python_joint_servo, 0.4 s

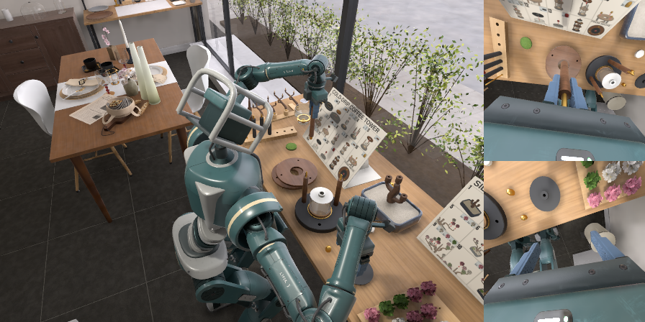R joints 100 95 -74 133 -72 110 48, 268 -370 216, 0 0 -100, -12 -99 0, 97. L joints 120 34 -95 81 -67 106 43, 484 179 327, 0 1 -100, -12 -99 -1, 19. Torso joints 278. Base. Camera -167 -745 1053, 25 71 -66, 92 -38 -7
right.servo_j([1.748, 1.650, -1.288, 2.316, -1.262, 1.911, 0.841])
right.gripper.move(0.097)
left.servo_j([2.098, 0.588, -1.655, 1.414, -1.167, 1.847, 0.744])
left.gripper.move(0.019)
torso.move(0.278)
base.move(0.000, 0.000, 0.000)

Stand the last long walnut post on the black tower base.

right.servo_j([1.748, 1.651, -1.288, 2.317, -1.262, 1.910, 0.840])
left.servo_j([2.115, 0.416, -1.601, 1.472, -1.089, 1.805, 0.985])
left.gripper.move(0.009)
